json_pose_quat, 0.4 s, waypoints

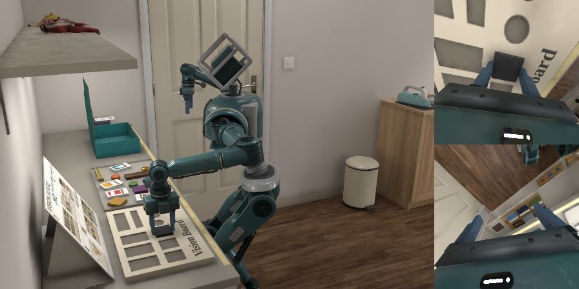R 280 -360 204, 0 0 -100, 0 100 0, 110. L 238 602 36, 0 0 -100, -90 -44 0, 55. Base. Camera -56 1843 767, 8 -94 -33, -100 -8 -2
{"right": {"position": [0.280, -0.360, 0.204], "rotation": [0.000, 0.000, 1.000, 0.000], "gripper": 0.110}, "left": {"position": [0.238, 0.602, 0.036], "rotation": [0.001, -0.848, 0.529, 0.002], "gripper": 0.055}, "base": [0.000, 0.000, 0.000]}

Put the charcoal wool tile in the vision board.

{"right": {"position": [0.280, -0.359, 0.204]}, "left": {"rotation": [0.001, -0.846, 0.534, 0.001], "gripper": 0.070}}
